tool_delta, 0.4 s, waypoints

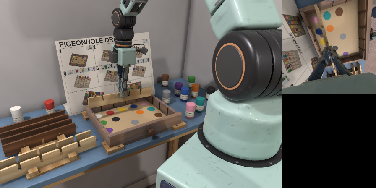R -66 383 795, -3 100 -3, 51 -1 -86, 5. Camera 489, 1 44 90, 100 -2 0

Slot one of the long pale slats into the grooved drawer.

R509497505500501500495
